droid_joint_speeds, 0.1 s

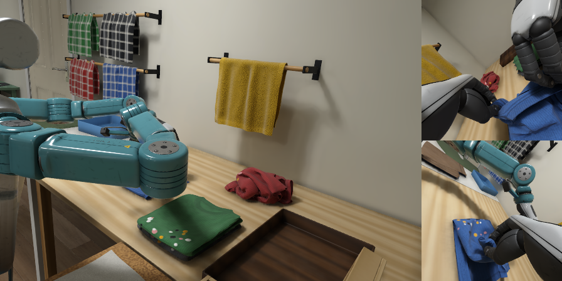R joints 106 65 -78 133 -107 59 -147, 505 -162 104, 9 8 -99, 75 65 12, 2, tips 16 42 122, 20 59 124, 4 60 124. L joints 100 -2 -71 59 88 -49 -19, 644 -163 104, 9 -28 -96, -31 90 -29, 0, tips 17 -43 122, 21 -57 125, 4 -55 124. Torso joints 116. Base. Camera -78 -877 462, 77 57 -28, 61 -79 8

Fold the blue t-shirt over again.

[-0.20, 0.20, -0.10, 0.03, -0.23, -0.24, -0.13, 1.00, 0.000, 0.000, 0.000, 0.000, 0.000, 0.000, 0.000, 0.000, 0.000, 0.03, -0.15, -0.32, -0.26, 0.28, 0.27, -0.14, 1.00, 0.000, 0.000, 0.000, 0.000, 0.000, 0.000, 0.000, 0.000, 0.000, 0.004, 0.000, 0.000, 0.00]
